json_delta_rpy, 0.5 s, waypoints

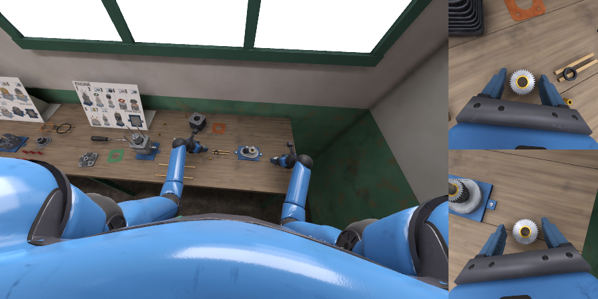R 535 -289 35, 50 23 -84, 42 -91 0, 74. L 591 195 20, 48 -34 -81, -57 -82 0, 68. Base. Head 5 60. Camera 97 6 860, 50 4 -87, 9 -100 0

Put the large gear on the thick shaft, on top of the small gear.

{"right": {"position": {"x": -0.1, "y": 0.0, "z": 0.0}}, "left": {"position": {"x": -0.5, "y": 0.0, "z": -1.3}, "grip": 0.29}, "base": {"forward": 0.2, "left": 0.0, "turn_left": 0.0}, "head": {"pan": 0.0, "tilt": -0.1}}
